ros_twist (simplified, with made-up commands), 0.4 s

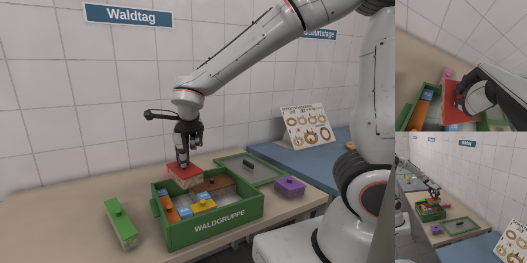R 472 293 1037, 1 0 -100, 98 -18 1, 9, tips 22 49 176, 35 79 178, 8 81 178, -15 61 80, -31 60 72. Base. Camera -151 418 1329, 92 -27 -27, -29 -96 -3

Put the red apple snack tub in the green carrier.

twist: {linear: {x: -0.056, y: 0.025, z: 0.001}, angular: {x: 0.00, y: -0.01, z: -0.47}}
gripper: {position: 0.000}
thumb: {thumb_x: 0.000, thumb_y: 0.000, thumb_z: 0.000}
index: {index_x: 0.000, index_y: 0.000, index_z: 0.000}
middle: {middle_x: 0.000, middle_y: 0.000, middle_z: 0.000}
ring: {ring_x: 0.000, ring_y: 0.000, ring_z: 0.000}
little: {little_x: 0.000, little_y: 0.000, little_z: 0.000}
cmd_vel: {linear: {x: 0.000, y: 0.000}, angular: {z: 0.000}}
